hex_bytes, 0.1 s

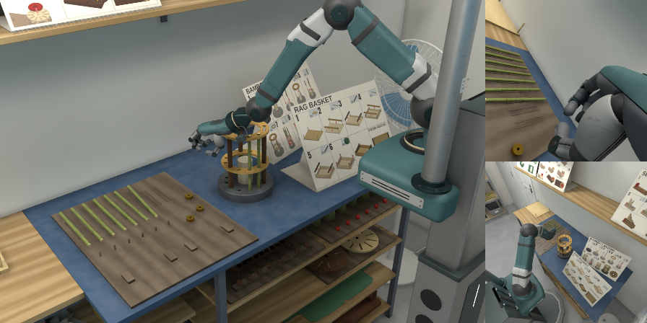R -134 719 1356, -30 95 10, -91 -32 27, 5, tips 18 32 106, 18 61 107, 7 43 74. Base. Camera 1764, -1 48 88, 100 2 0

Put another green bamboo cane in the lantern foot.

84784D8687F3789736F25800800800800800800800800800800800800
